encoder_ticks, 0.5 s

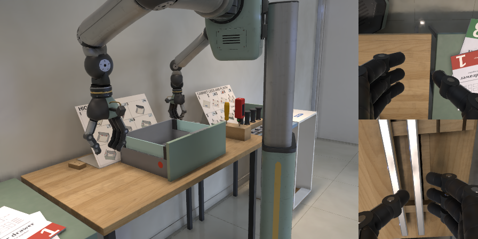R joints 74 62 -116 72 -50 4 127, 467 -531 89, 0 0 -100, 92 -40 0, 22, tips 0 -21 145, 23 19 146, 0 19 147, -23 19 146. L joints 94 86 -113 119 -73 -9 3, 362 444 241, 1 0 -100, 49 87 0, 36, tips 0 28 145, 23 -26 146, 0 -26 146, -23 -26 146. Torso joints 911. Base. Camera -106 1171 521, 31 -92 -24, -95 -31 -4
2887,2755,733,2864,1485,2098,3489,22,0,-21,145,23,19,146,0,19,147,-23,19,146,3123,3023,758,3400,1221,1946,2078,36,0,28,145,23,-26,146,0,-26,146,-23,-26,146,911,0,0,2048

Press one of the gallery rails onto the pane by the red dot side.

2797,2692,742,2765,1556,2123,3482,22,0,-21,145,23,19,146,0,19,146,-23,19,146,3123,3023,758,3400,1221,1945,2078,37,0,28,145,23,-26,146,0,-26,146,-23,-26,146,911,0,0,2048
